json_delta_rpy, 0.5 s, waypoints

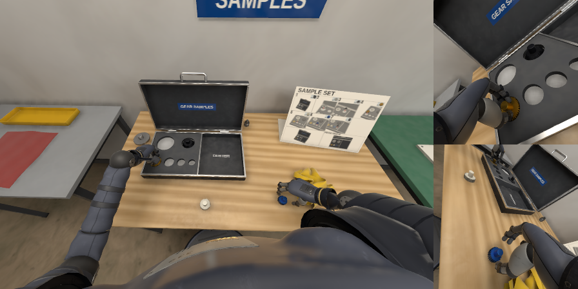R 224 -341 61, 3 2 -100, 84 54 4, 48, tips 15 15 125, 24 78 125, 6 78 125, -10 40 66, -21 39 60. L 532 206 55, 3 -1 -100, -97 23 -4, 15, tips 13 -31 124, 23 -60 125, 5 -62 125, -10 -43 56, -22 -42 51. Base. Head -13 54. Camera 121 -16 682, 57 -13 -81, -22 -98 0

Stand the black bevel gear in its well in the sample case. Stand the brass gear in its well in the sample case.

{"right": {"position": {"x": -0.5, "y": -0.2, "z": 0.1}, "thumb": {"thumb_x": 0.0, "thumb_y": 0.1, "thumb_z": 0.0}, "index": {"index_x": -0.1, "index_y": -0.3, "index_z": -0.8}, "ring": {"ring_x": 0.0, "ring_y": 0.0, "ring_z": 0.1}, "little": {"little_x": 0.3, "little_y": 0.2, "little_z": -0.8}}, "left": {"position": {"x": -0.3, "y": -0.1, "z": 1.0}, "grip": 0.49, "thumb": {"thumb_x": 0.9, "thumb_y": 16.6, "thumb_z": 0.1}, "index": {"index_x": 0.2, "index_y": -18.9, "index_z": 0.0}, "middle": {"middle_x": 0.0, "middle_y": -16.9, "middle_z": 0.0}, "ring": {"ring_x": 0.0, "ring_y": 1.0, "ring_z": 3.0}, "little": {"little_x": 0.0, "little_y": 2.0, "little_z": 5.0}}}
